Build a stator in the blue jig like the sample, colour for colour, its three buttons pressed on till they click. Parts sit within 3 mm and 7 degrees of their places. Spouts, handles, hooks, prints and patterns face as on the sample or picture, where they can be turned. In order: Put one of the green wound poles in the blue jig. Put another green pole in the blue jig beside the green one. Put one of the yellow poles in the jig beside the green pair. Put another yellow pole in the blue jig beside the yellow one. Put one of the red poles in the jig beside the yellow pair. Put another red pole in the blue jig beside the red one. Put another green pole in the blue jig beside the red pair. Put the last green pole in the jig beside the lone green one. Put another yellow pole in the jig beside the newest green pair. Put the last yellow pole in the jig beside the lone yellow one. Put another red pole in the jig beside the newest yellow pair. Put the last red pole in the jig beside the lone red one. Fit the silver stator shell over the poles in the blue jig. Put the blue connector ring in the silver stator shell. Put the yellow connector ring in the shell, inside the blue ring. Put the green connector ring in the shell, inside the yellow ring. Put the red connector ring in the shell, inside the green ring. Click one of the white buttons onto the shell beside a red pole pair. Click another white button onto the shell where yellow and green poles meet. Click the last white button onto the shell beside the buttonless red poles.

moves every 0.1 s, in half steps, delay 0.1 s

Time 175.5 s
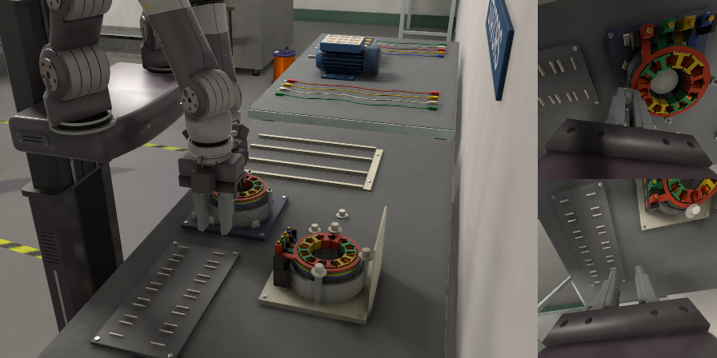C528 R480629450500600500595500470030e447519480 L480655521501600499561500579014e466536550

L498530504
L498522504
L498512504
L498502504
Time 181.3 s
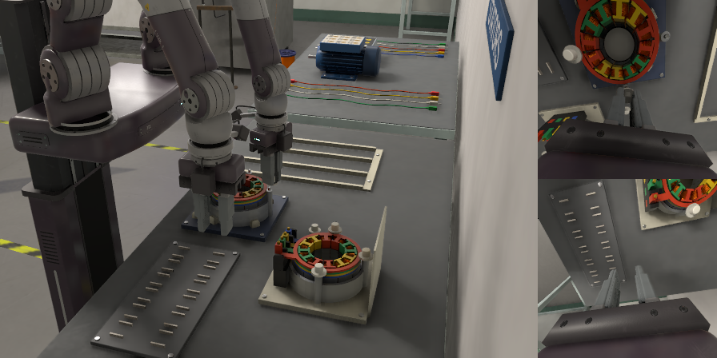C528 R480629450500600500595500470030e447519480 L504651534500600499561500579015e479534560

hold
hold
L497502502
L497508502502502499500
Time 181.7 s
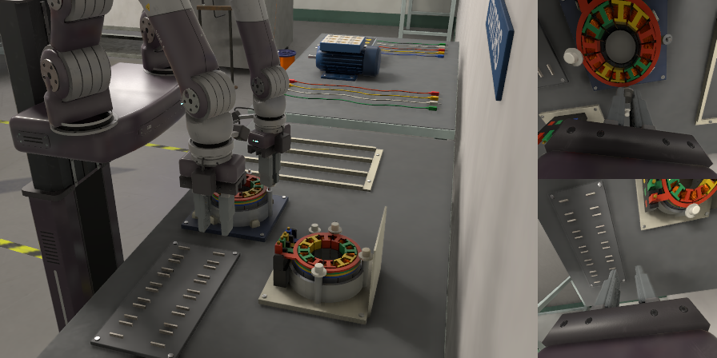C528 R481629450500600500595500470030e447519480 L503652534500600499561501579015e479534560

L498512504
L499512503
L499512503
L499510503
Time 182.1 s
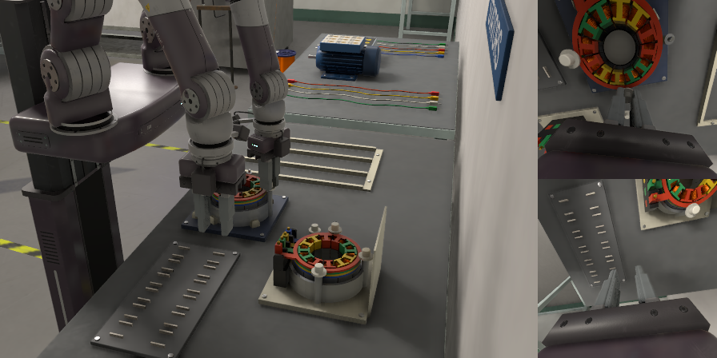C528 R481629450500600500595500470030e447519480 L503654534500600500562500579015e480536559

hold
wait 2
L498508501
L498516501
L498524504
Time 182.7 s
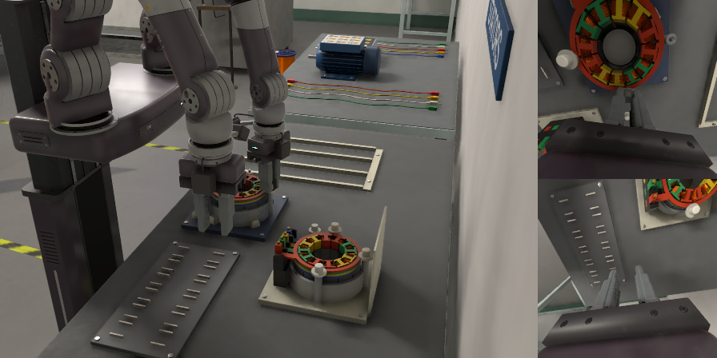C528 R481629450500600500595500470030e447519480 L503655534501600500562500579015e480537558

L498530504
L498532504
L498530504
L498522504
